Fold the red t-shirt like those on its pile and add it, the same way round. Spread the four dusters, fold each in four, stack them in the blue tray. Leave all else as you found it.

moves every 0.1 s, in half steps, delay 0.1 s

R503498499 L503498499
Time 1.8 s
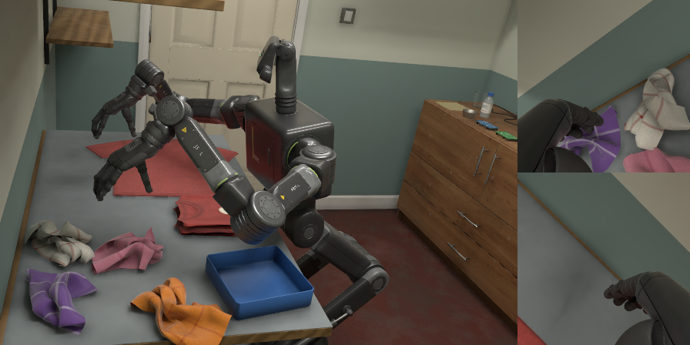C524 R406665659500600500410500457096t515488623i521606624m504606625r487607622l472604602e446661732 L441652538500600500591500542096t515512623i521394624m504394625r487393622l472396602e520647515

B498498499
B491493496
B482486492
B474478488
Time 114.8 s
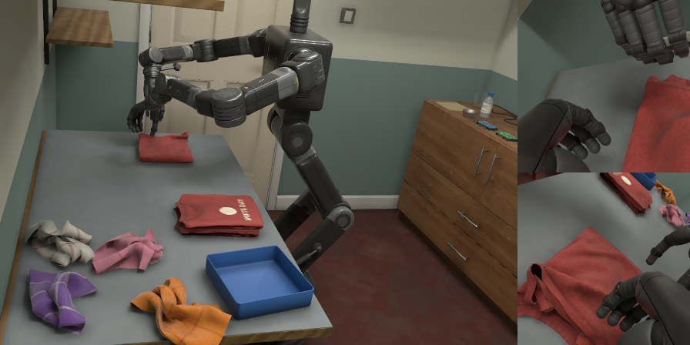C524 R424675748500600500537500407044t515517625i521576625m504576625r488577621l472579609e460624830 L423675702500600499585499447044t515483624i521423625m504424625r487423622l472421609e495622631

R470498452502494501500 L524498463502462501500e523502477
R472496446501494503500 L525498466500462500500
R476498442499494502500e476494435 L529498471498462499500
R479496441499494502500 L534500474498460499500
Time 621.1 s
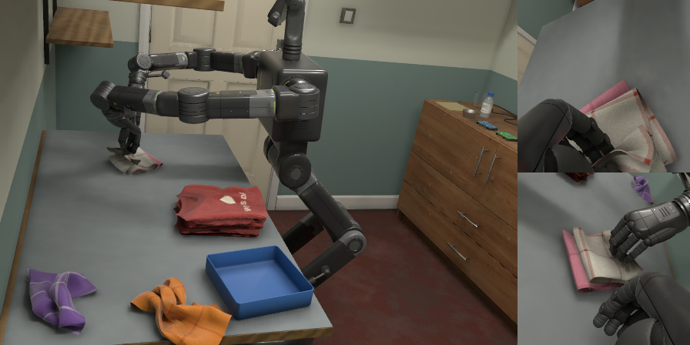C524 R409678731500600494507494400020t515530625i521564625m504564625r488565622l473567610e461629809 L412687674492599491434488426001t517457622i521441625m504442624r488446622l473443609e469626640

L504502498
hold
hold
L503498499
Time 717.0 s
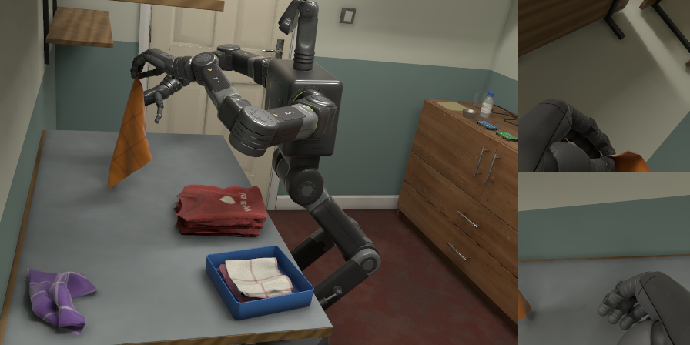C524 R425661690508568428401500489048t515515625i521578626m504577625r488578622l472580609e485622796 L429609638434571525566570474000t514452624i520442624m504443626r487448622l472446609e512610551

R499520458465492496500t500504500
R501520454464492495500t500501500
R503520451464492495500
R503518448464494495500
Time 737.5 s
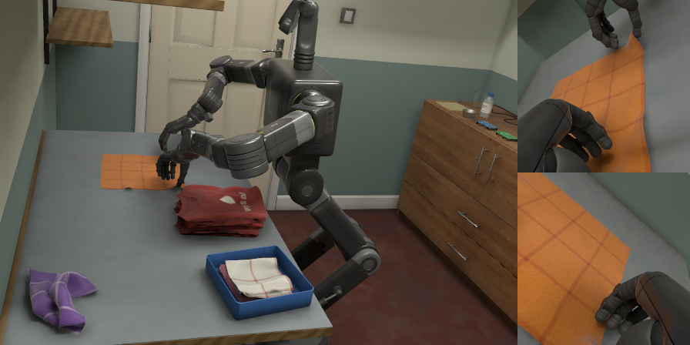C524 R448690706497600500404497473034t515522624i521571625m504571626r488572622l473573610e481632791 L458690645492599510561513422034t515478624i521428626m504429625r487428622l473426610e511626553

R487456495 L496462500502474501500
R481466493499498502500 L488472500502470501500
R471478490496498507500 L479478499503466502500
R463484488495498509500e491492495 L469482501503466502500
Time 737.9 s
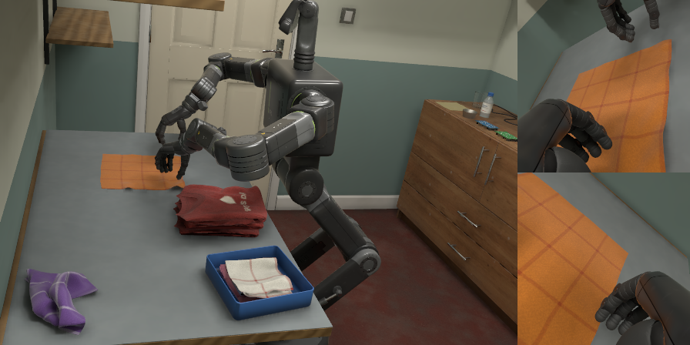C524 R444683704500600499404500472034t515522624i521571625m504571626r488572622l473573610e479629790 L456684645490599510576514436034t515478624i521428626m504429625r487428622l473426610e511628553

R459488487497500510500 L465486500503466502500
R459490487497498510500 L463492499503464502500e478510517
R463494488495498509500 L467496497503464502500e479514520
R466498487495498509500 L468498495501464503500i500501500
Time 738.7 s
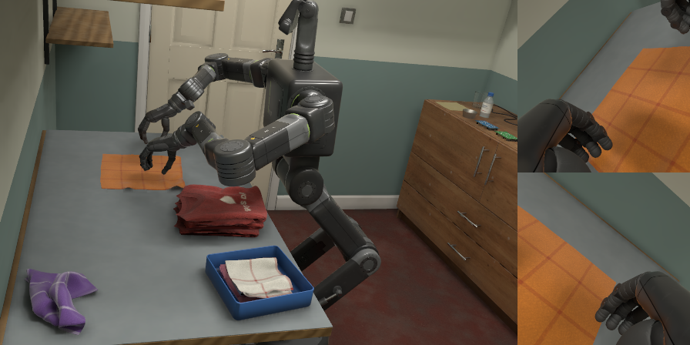C524 R429683700490599494405488470034t515522624i521571625m504571626r488572622l473573610e476630787 L442683644483598507596518480034t515478624i521429626m504429625r487428622l473426610e503636561

R477510491496498507500 L477510496502470501500
R479510492497498505500 L480512495501472503500
R482512492497498505500 L481512496501472503500
R485514491497498505500 L481512496501474503500e482512527
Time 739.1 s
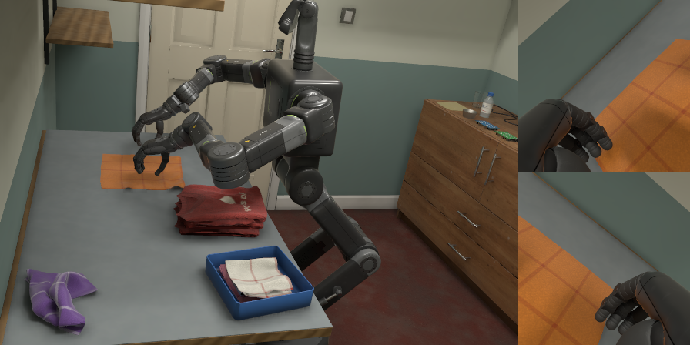C524 R424685698486599492406485469034t515522624i521571625m504571626r488572622l473573610e475632786 L437685643481598505598519498034t515478624i521429626m504429625r487428622l473426610e500639565

R488514493497500505500 L484512495502478501500
R490510494498500503500 L487512495502482501500
R495506497 L495508497500488500500
hold
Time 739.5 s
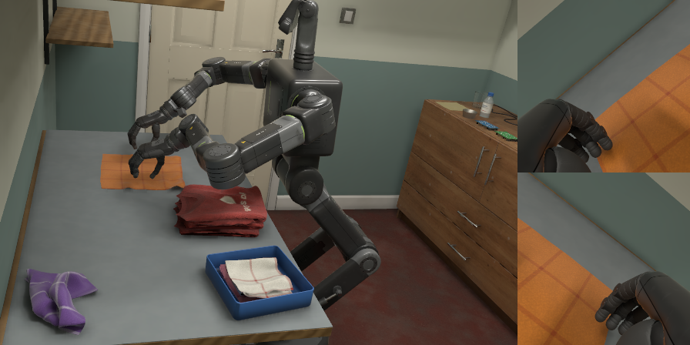C524 R421688697484598490407482469034t515522624i521571625m504571626r488572622l473573610e475634785 L434688642480598503597519513034t515478624i521429626m504429625r487428622l473426610e498642570

hold
hold
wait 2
R499496497
hold
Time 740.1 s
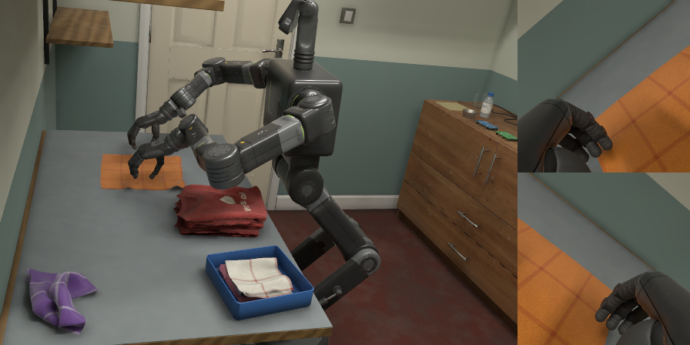C524 R421688697484598490407481469034t515522624i521571625m504571626r488572622l473573610e474634785 L434688642480598502597519514034t515478624i521429626m504429625r487428622l473426610e497643570

hold
hold
R509502501499498502500 L504500500
R515506502 L509506501
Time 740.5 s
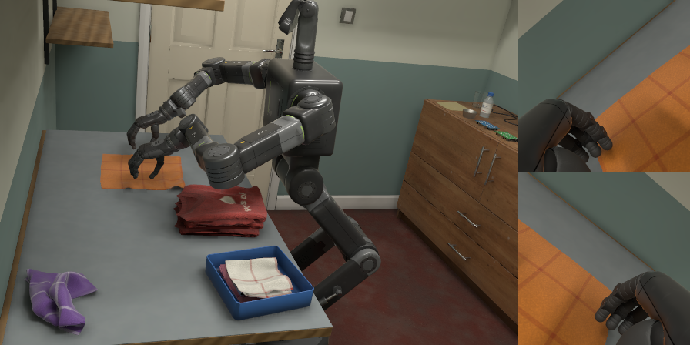C524 R421688697484598489407481469034t515522624i521571625m504571626r488572622l473573610e475634785 L434688642480598502597519514034t515478624i521429626m504429625r487428622l473426610e497643570

R517510503 L511510502
R515512502498500499500 L512512500502498501500
R512516500 L507514500
R507516500 L505516499
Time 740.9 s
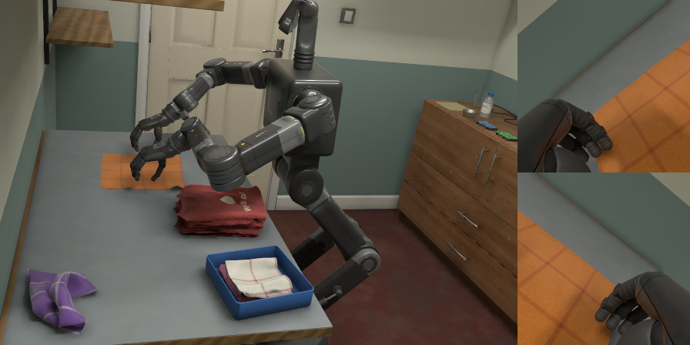C524 R424691697484598488407481469034t515522624i521571625m504571626r488572622l473573610e476635786 L436691643480598503597519515034t515478624i521429626m504429625r487428622l473426610e498645570

R504514500 L503516499
R503512499 L503514499
hold
hold
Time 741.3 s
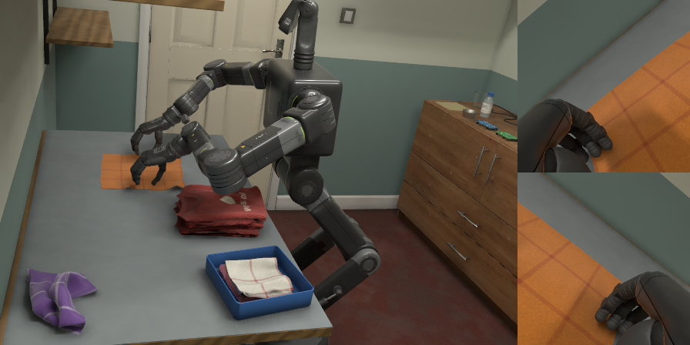C524 R424694697484598488407481468034t515522624i521571625m504571626r488572622l473573610e476637786 L436694643480598503597519515034t515478624i521429626m504429625r487428622l473426610e499647571

R503498499
L503498499
hold
R501498498
R501500498 L503500499
L501500498
R501502498 L501502498
hold
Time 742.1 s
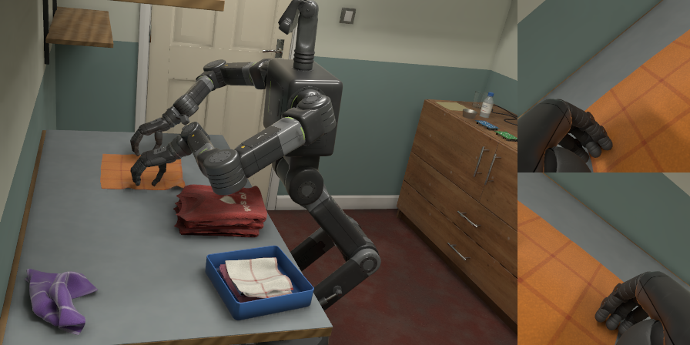C524 R424694697484598488407481469034t515522624i521571625m504571626r488572622l473573610e476637785 L436694643480598503597519515034t515478624i521429626m504429625r487428622l473426610e499647571

R503502499 L503502499
L501502498
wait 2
R498502499 Lt500501501
R497502498 L497500498
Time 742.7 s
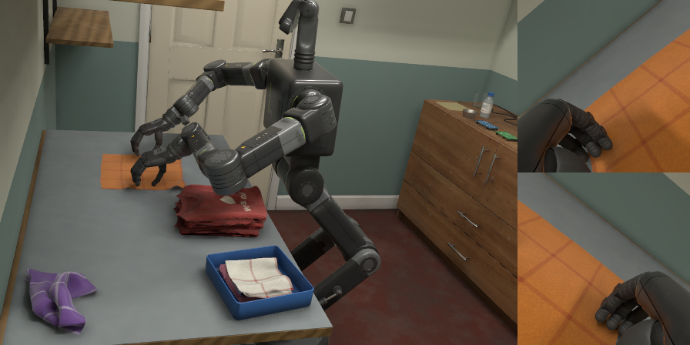C524 R424695697484598488407481468034t515523624i521571625m504571626r488572622l473573610e476637785 L436695643480598503597519515033t515477624i521429626m504429625r487428622l473426610e499647571

R494500499 L495500497
R494500499 L493502496
R492500498 L494502494
R492500498t499503500 L492502493
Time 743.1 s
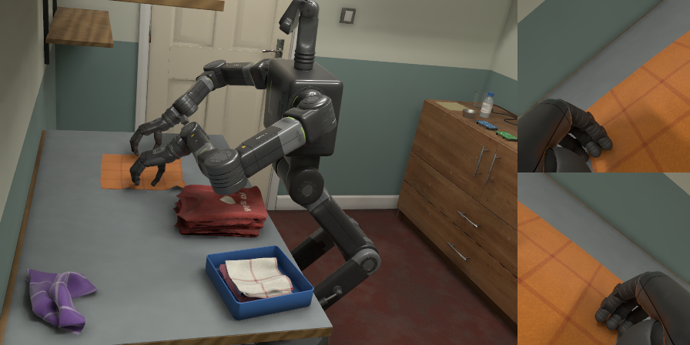C524 R423694697484598488407481468036t515520625i521571625m504571626r488572622l473573610e476637785 L435694643480598503597519515036t515480625i521429626m504429625r487428622l473426610e499647571

R492500498 Lt499497499
L496502495t499496499
Rt499504499 Lt499495499
Rt499505499
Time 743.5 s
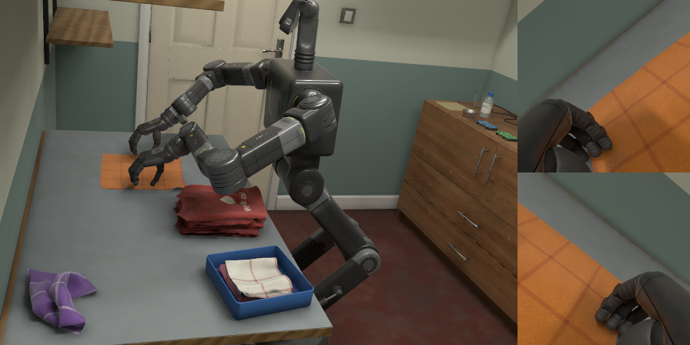C524 R423694697484598488407481469037t515520625i521571625m504571626r488572622l473573610e476637785 L434694642480598503597519515035t515479625i521429626m504429625r487428622l473426610e499647571

hold
Rt500504500 Lt499497500
Lt500497500
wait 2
R498500499503500495500t500501499 L499502497499500495500
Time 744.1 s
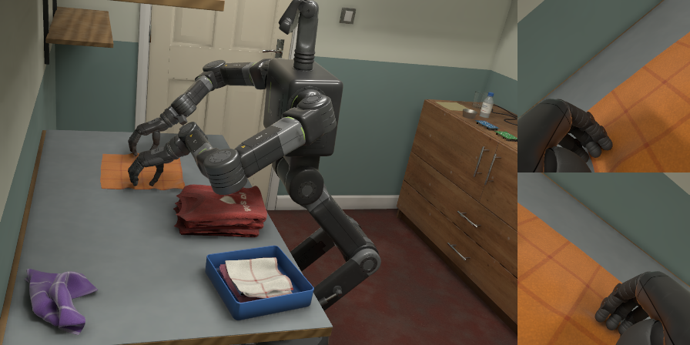C524 R422695697484598488407481469032t515524625i521571625m504571626r488572622l473573610e476637785 L434694642480598503597519515034t515478625i521429626m504429625r487428622l473426610e499647571

R498502499504500489500t500500499 L497502498500500488500
R497502498505500487500 L495502497502500485500t499498499
R498502496506500485500t500498500 L497502498503500483500
R498500496506500485500 L497504498503500483500
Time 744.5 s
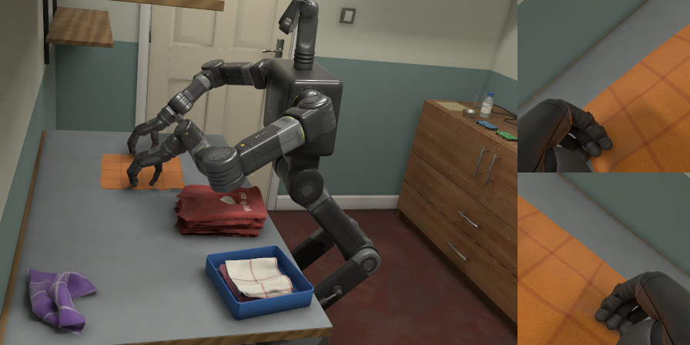C524 R422695697493599492406490468032t515525624i521571625m504571626r488572622l473573610e473636783 L434695642490599503598509515033t515477624i521429626m504429625r487428622l473426610e497645572

R499500497505500487500t500497501 L498502499502502485500
R501500498503500490500
R503498499502500497500
R503498499t500498501
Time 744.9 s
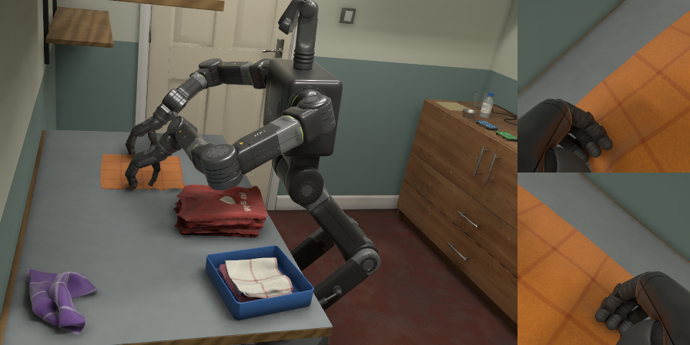C524 R422696697500600494405498468033t515523624i521571625m504571625r488572622l473573610e472635781 L434696642497600504599502515033t515477624i521429626m504429625r487428622l473426610e496644573

Lt499500500
Rt499498500
Lt500500501
hold
R503502499 L501502498t500501501
hold
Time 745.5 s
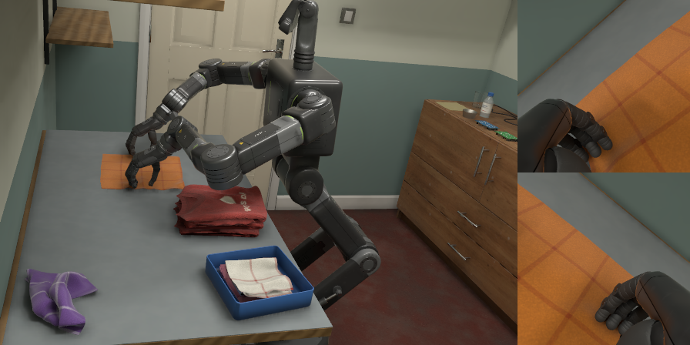C524 R422696697499600494405497468034t515522624i521571625m504571625r488572622l473573610e472635781 L434696642497600504599502515033t515476625i521429626m504429625r487428622l473426610e496644572

R503504499 L503504499
L503506499
Lt500502500
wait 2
R503506499t500502500m500499500r500496500l500497500 Lt500498500i500502500r500505500l500504500
Rt501507499i500497500m500497499r500494500l500495500 Lt501492499i500505499m500502500r500506500l500506500
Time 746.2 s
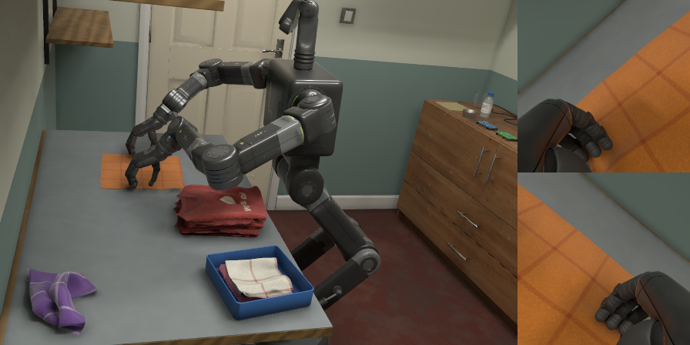C524 R422696697499600494405497468034t515522624i521571625m504571625r488571622l473573610e472635781 L434696642497600504599502515033t515477624i521430626m504429625r487429622l473427610e496644573

R503504499t501513498i500494499m500496499 Lt501485497i500507498m500503499
Rt501514497i500494499 Lt502483496i500508498m500504499r500503500l500503500
Rt502517496i500493499m500495499r500498500l500498500 Lt502483496i500506499m500504499r500502500l500502500
Rt501511497r500497500l500497500 L498504499t501490498m500504500r500503500l500502500
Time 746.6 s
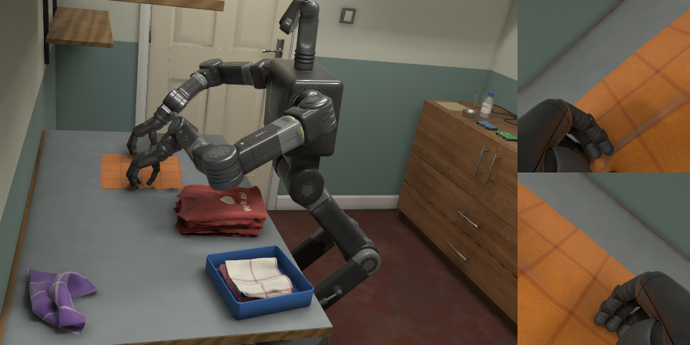C524 R422696697499600494405497468016t516535622i521565624m504567624r488566622l472568610e472635781 L434696642497600504599502514014t516464622i521438624m504432624r487435622l473432610e496644573

R501504498t500502500i500498500l500497500 L499506497t500497499i500501500l500503500
Rt499486504i500506502m500503502r500504500l500504500 Lt499503501r500503500l500503500
R503498499t499485504 L503498499t499505502i500499501r500503500l500503500
Ri500506501m501505502
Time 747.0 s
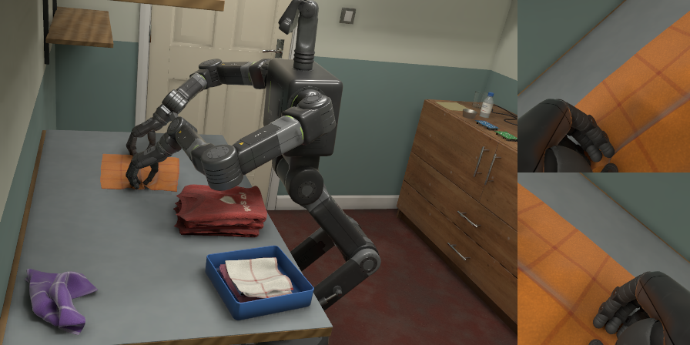C524 R422696697499600494405497468019t516533623i521566625m504566624r488568622l472570610e472635781 L433696642497600504599503515010t516462622i521439624m504435624r487438622l472436610e496645573

Rt499490502i500504500m501505502
Rt499490502i500501500 Lt499500500i500501500m500502500r500501500l500502500
Rt498490501 Lt500499500r500501500
Rt498490501
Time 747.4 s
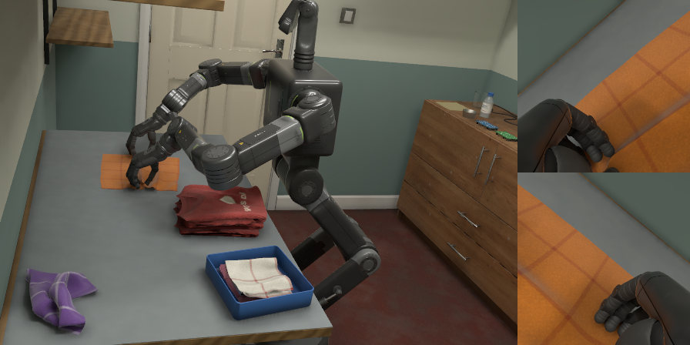C524 R421696697499600494405497468026t516528624i521569626m505569625r488569622l472571610e471635781 L433696642497600504599502515012t516464623i521438624m504435625r487440622l472438610e496644573

Rt498490501m499503501 Lt500501500r500501500
Rt498491501
Rt499491501m499503501 Lt499503501i500500501
Li500499501m500500501
Rt499492501 Lt499503501
Lt500501501r500501500l500501500
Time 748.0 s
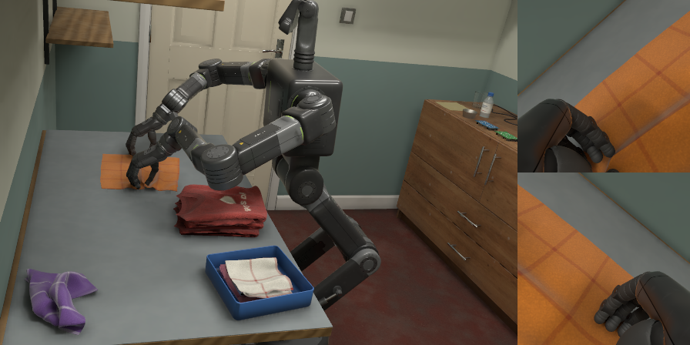C524 R421696696499600494405497468031t515524624i521569626m504570626r488569622l472571610e471635781 L433696642497600504599503515014t516466624i521438625m504436625r487441622l472439610e496644573

Lm500501500
Rt500498501i500499500m500500499r500499500l500499500 Lt500501500
Rt500503499i500497499m500498499r500494500l500494500 L503502499t500502500r500499500l500499500
Rt501508498i500494499m500496499 Lt499503500i500499500m501500500r500496500l500496500
R503504499t501510498i500494499l500495500 L503504499t499504501i500498500m501500500r500494500l500494500
Rt501510498 Lt499504501m500500501
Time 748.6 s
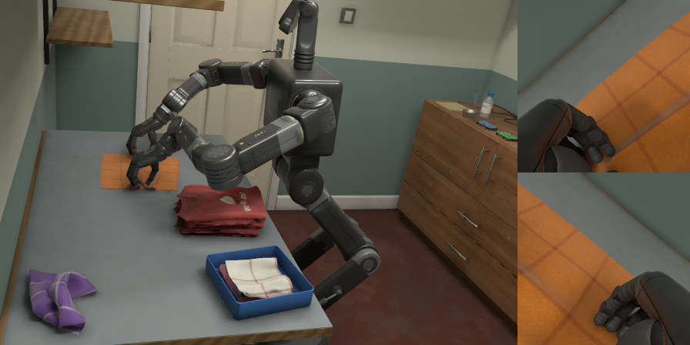C524 R422696697499600494405498468022t515528623i521564625m504567625r488563622l472565610e472635781 L433696642497600504599503515016t515467624i521437625m504436625r487438622l472436610e496644573

Rm500497500r500498500l500498500 L503506499t499505501
R503504499i500499500r500498500l500498500 Li500501500m499500501l500500499
Rt499493502i500504501m500500501r500504500l500504500 L503506499i500501500
Rt499494502i500503501m500499501r500503500l500504500 Lt500503501r500502500l500502500
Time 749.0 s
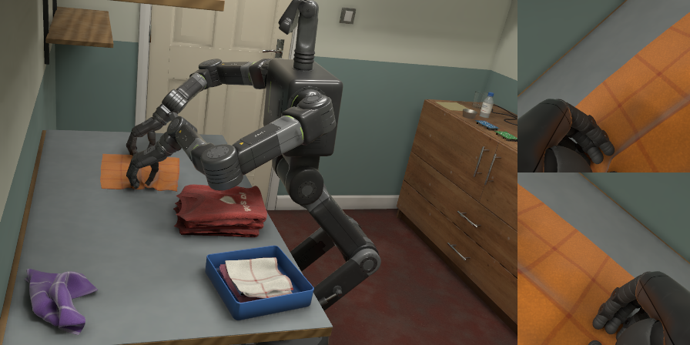C524 R421696697499600494405497468015t516534622i521563625m504566625r488562622l472564610e471635781 L433696642496600504599503515016t515468624i521437625m504437625r487435622l472434609e496645573

Rt499498501i500500501m500500501r500498500l500498499 Lt500497500i500502500m500501500r500506500l500506500
R504506500t500504499i500495499m500499500 Lt501493498i500504498m500502499
Rt500506499i500494499m500498500r500495499 Lt501492498i500505499r500505500
Rt500507499m500497500l501498500 L503504499t501492498i500504499m501503499l500502500
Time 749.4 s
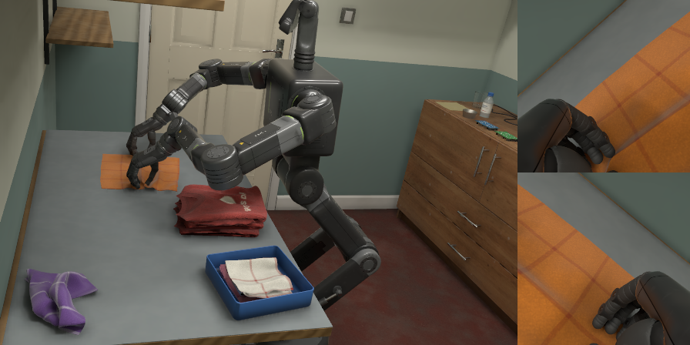C524 R421696697498600494405497468014t516534623i521561625m504566625r488561622l472562609e472635781 L433696642497600504599503515010t516464623i521440624m504437625r487441622l472440609e496645573

Rt501511497i500495498m500495499 L503504499t501491497i500504499m501504499
R504504500t501511497i500494498m500495499r500499500l500498500 Lt501490496i500505498m500504499
R504504500t501509497i500494498m500494499r500498500 Lt501491497
R503498499500500500500t499489504i500505502m500502501r500502500l500502500 L503498499500500500500t500494498i500504499m500503500
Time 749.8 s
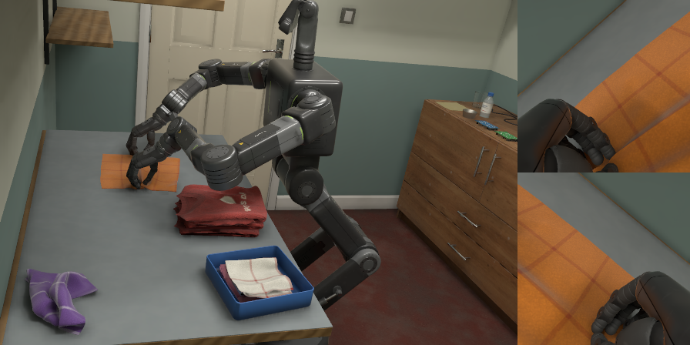C524 R421696696498600494405497468000t516545620i521556623m504564624r488559621l472561609e471635781 L433696642497600504599503515003t517458621i521442624m504440624r487443622l472441609e496645573

Rt499494502i500503501m500499500r500499500l500499500
Rt500503500i499498500m501498500 Lt500495499i500504499m500502500r500501500l500501500
Rt501513495i499493498m501496499 Lm500502500r500502500
Li500504499
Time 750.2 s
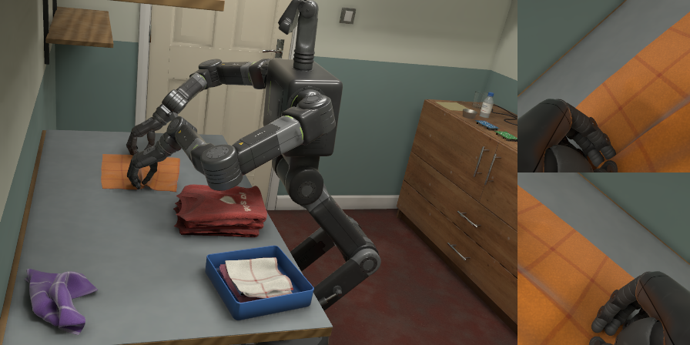C524 R421696697498600494405497468000t516544621i520556624m504563625r488558621l472560609e472635781 L433696642497600504599503515001t517457622i521442624m504440624r487443622l472441609e496645573

Rt499489503i501505502m500498501r500501500l500501500 Lm500503499l500501500
Rm499499502r500503500l500504500 L503500499501500503500t499500500i500503500m500502500r500501500l500502500
L503502499499500506500t499502501i500502500
Rt500495501i500502500m499499501 L503504499499500509500t499503501i500501500m500501500r500501500
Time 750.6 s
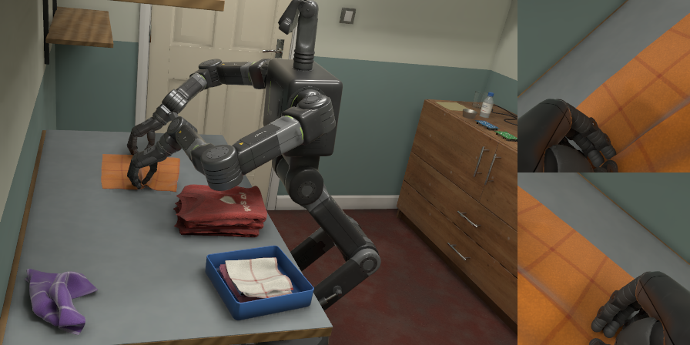C524 R421696696498600494405496468009t515536624i521560626m504561625r488560621l472562609e472635781 L433696642495600504599504515001t517457622i521442625m504441625r487445622l472443609e496645573

Rt500496501r500501500 L504504500499500509500t499503501r500501500
Rm500499500 L504504500499500509500t500497499i500503499m500502500r500501500l500501500
Rt500499500 L503504499499500506500t500491497i499506498m500503499
L503504499499500506500t501487495i499508497m500504498
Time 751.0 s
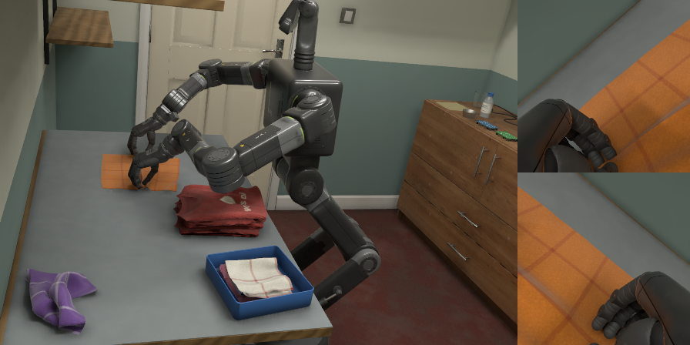C524 R421696696498600494405496468012t515533624i521561625m504561626r488561621l472564609e472635781 L433696642489599503598511515001t516458622i521443624m504442625r487446622l472444609e497646572

Rt500499500 Li499508497m501505498
Rm501499500 L504504498498500503500r500501500
L501504498499500502500t501487495
L501504498
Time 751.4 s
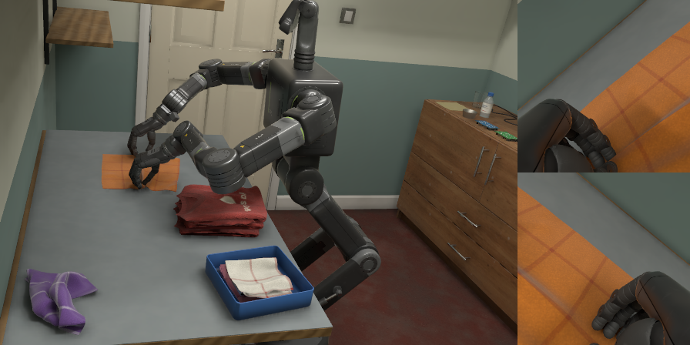C524 R421696696498600494405496468013t515533624i521561625m504561626r488561621l472564609e472635781 L433696642486599502598513514000t516457622i520443624m504443624r487446622l472444609e498647572

hold
Rt500499501m500499499 Li500509497
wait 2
Rt500498500 Ll500501500
Rm500501500
R500500500t500497500
R501496498499500502500
R501490498498500503500t500493501i500504500m500504501r500504500l500503500 L501502498
R503488499499500506500t500487500i500509500m500509500r500509500l500509500
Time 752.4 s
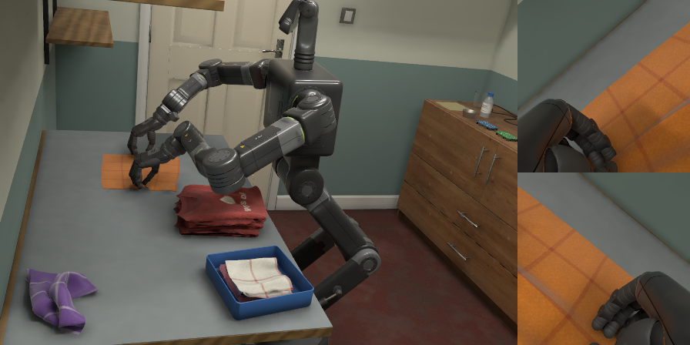C524 R421696696498600494405496468014t515532624i521561625m504561625r488561621l472564609e472635781 L433696642486599502598513514000t516457622i521443625m505443624r487447622l472445609e498647572

R502486501499500506500t500490500i500510500m500510500r500510500l500510500 L501500498
R504490500499500506500t500495500 L501498498
R507492500498500508500
R512494500496500507500 L501496498
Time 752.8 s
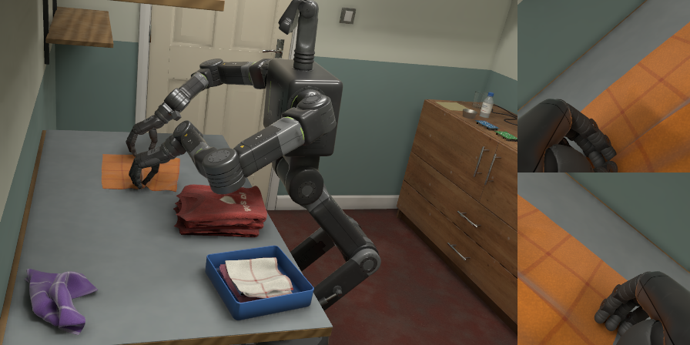C524 R421694697494600493406492468034t515522624i521571625m504571625r488571621l472573609e473635782 L433696642486599502598513514000t516457622i521443625m505443624r487447622l472445609e498647572

R511494502495500509500 L503494499
R511494502497500510500 L503494499r500501500
R512494500498500508500 L503494499
R512494500498500508500 L503494499
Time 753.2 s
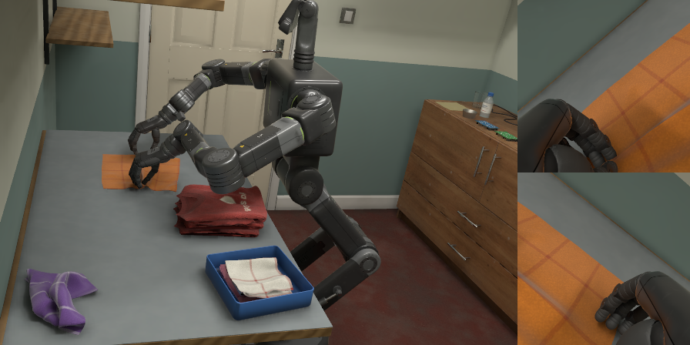C524 R423693697488599490406486468034t515522625i521571625m504571625r488572621l472574609e475636784 L433695642486599502598513514000t516457622i521443625m505443624r487447622l472445609e498647572

R511496502498500508500 L503494499
R508502502 L503492499
R504506500
R503510499 L502494497
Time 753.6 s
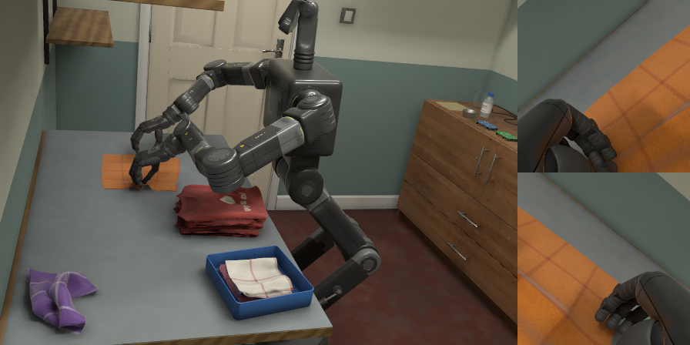C524 R424693697484598489407481468034t515522625i521571625m504571625r488572621l472574609e477637786 L433694642486599502598513514000t516457622i521443625m505443624r487448622l472445609e497646572

R504510498 L502494497
hold
hold
hold
